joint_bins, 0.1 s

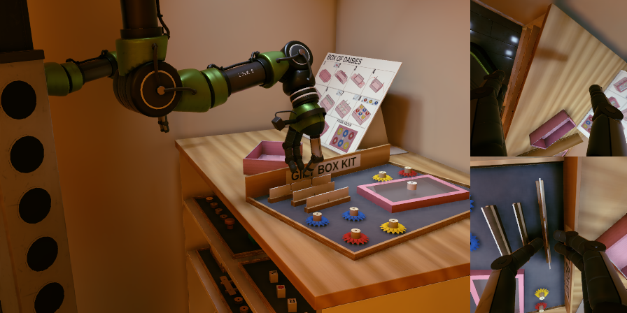R joints 21 -6 105 -33 -99 -93, 383 -381 71, 6 13 -99, 39 91 14, 15, tips 0 -17 146, 12 16 146, -12 16 146. L joints -5 -4 101 23 -39 157, 573 130 109, 33 -17 -93, 88 -29 37, 126, tips 0 75 146, 12 -74 147, -12 -74 147. Torso joints 720. Base. Camera -574 -872 413, 78 55 -28, 57 -82 -3

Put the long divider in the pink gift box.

128 128 124 128 131 130 32 128 128 128 128 128 128 128 128 128 128 128 128 128 128 128 255 128 128 128 128 128 128 128 128 128 128 128 128 128
